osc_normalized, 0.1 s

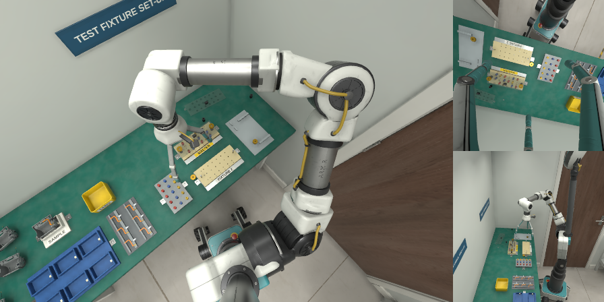R 429 5 313, 0 0 -100, 0 100 0, 175, tips 0 -96 200, 83 48 200, -83 48 200. Base. Camera 151 -27 938, 33 -15 -93, -42 -91 0

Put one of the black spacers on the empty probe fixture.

[0.000, 0.000, 0.000, 0.000, 0.000, 0.000, -1.00, 0.000, 0.000, 0.000, 0.000, 0.000, 0.000, 0.000, 0.000, 0.000, 0.027, 0.147, -0.050]
